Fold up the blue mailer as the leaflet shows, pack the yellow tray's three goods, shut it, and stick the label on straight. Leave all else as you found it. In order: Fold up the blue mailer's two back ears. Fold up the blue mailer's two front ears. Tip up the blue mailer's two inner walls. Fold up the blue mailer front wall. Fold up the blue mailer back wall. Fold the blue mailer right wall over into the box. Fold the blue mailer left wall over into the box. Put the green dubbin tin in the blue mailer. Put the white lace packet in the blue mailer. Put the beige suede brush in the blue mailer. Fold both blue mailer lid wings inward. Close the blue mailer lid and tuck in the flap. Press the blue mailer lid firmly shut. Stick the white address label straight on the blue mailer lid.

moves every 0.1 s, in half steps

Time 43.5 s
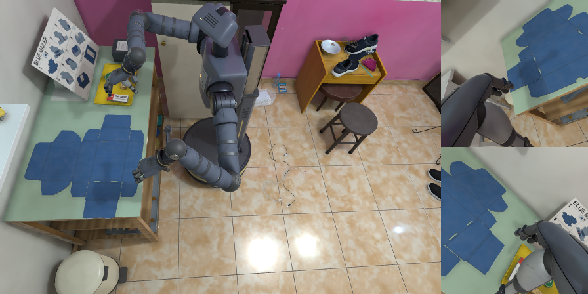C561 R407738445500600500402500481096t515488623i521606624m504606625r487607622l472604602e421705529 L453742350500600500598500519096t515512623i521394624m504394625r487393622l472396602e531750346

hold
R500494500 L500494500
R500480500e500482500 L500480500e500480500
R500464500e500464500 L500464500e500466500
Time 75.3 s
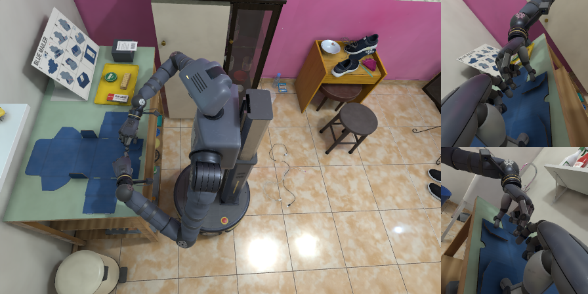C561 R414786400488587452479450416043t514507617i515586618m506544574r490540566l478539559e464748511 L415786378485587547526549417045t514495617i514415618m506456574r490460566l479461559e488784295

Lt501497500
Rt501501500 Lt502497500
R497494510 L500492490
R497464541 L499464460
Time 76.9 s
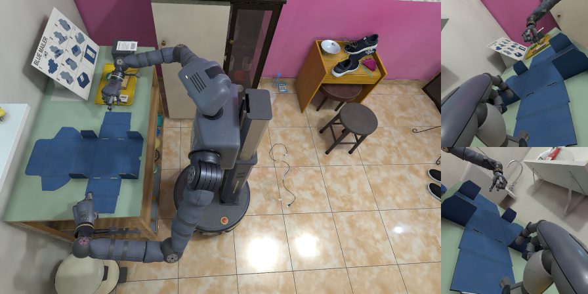C561 R386776452488586451479449416041t515508617i515586618m506544574r490540566l478539559e470741517 L390776324485586548526550418041t515492617i514415618m506456574r490460566l479461559e476768280

hold
hold
hold
hold
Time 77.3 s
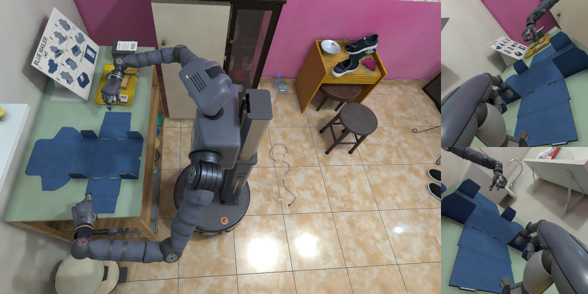C561 R386776452488586451479450416041t515508617i515586618m506544574r490540566l478539559e469741516 L390776324485587548526550417041t515492617i514415618m506456574r490460566l479461559e475768280

R502524499 L497524502
R502546496 L498546504
R501556494 L499556506
R499550493 L499552506
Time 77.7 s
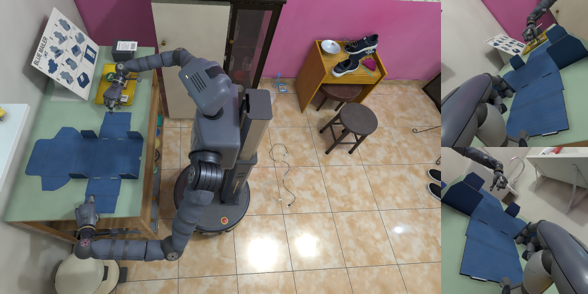C561 R386786451488586451479450416041t515508617i515586618m506544574r490540566l478539559e469745515 L389785325485587548526550417041t515492617i514415618m506456574r490460566l479461559e476770282

R500532487500502500500 L498532514
R502512480 L501510520
R503504485 L501502514
R501502492t501499500 L499502508
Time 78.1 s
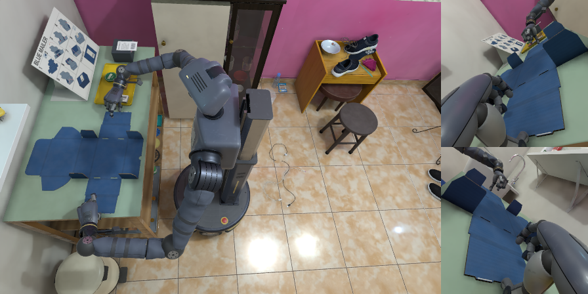C561 R386788449487587452478450416042t513508617i515586618m506544574r490540566l478539559e469747514 L389788327485587547526549417043t514493617i514415618m506456574r490460566l479461559e476772284

R499496493 L498496504502502499500
R499486496t503500500 L500486503t501498500
R501476494t503502500 L499474506t501497500
R501468492e498484507 L500466510
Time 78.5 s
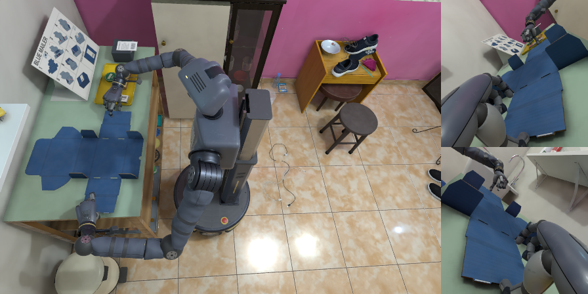C561 R386784449488587452478450416044t515506618i515586618m506544574r490540566l478539559e469746514 L389784328486587547526549417044t514494618i514415618m506456574r490460566l479461559e475771283

R500462484 L501464514t501496500
R501460476t502504500 L501462520
R502460468t502505499 L498462530t502494499
R502462460t502506499 L500464538
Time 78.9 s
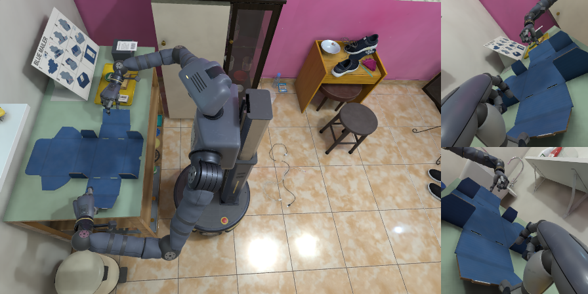C561 R386775445487587453478451416045t514505618i515586618m506544574r490540566l478539559e468742516 L389776331485587547526549417044t514494618i514415618m506456574r490460566l479461559e474769282

R503470452 L499470547
R502480450t503507499 L498480550t502494499
R501494463 L497494535
R499506483 L497506515t502499500
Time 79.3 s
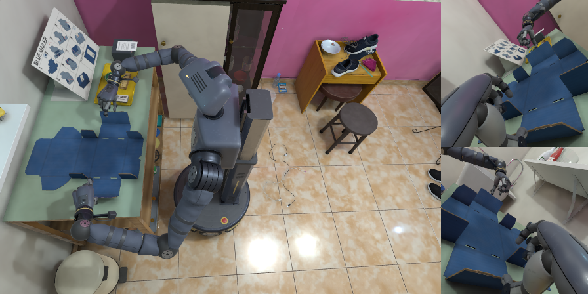C561 R386770438487587452478451416037t516513616i515586618m506544574r490540566l478539559e466741515 L389770338485587547526549417037t515487616i514415618m506456574r490460566l479461559e471769284

R500520510t502499500 L498518488t502501500
R499532531t501497501 L500530467t501502501
R499542537t501496502 L500540462t501503501
R499546531t501496502e508508501 L500544467t502503502
